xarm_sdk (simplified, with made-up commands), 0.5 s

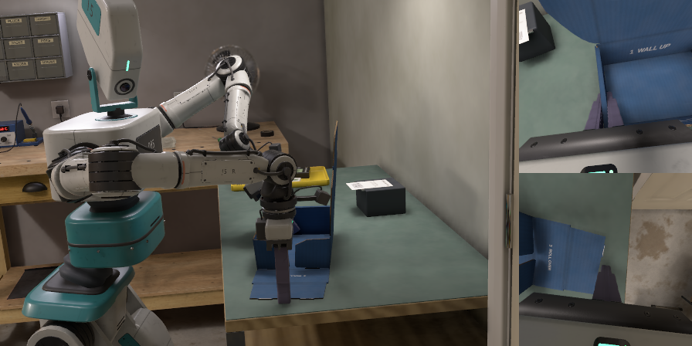R 485 -333 14, 0 0 -100, 5 -100 0, 0. L 475 77 22, 53 0 -85, -2 -100 -1, 9. Base. Camera 625 -1552 548, -14 96 -23, 99 12 -7
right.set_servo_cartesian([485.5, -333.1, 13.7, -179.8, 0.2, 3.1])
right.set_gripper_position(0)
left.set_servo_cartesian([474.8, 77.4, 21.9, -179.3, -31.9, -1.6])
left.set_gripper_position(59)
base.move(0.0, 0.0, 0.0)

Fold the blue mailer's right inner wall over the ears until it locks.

right.set_servo_cartesian([483.8, -322.7, 13.1, -180.2, -9.8, 3.1])
right.set_gripper_position(3)
left.set_servo_cartesian([475.0, 77.8, 20.0, -178.9, -31.8, -1.9])
left.set_gripper_position(0)
base.move(0.0, -0.1, 0.0)
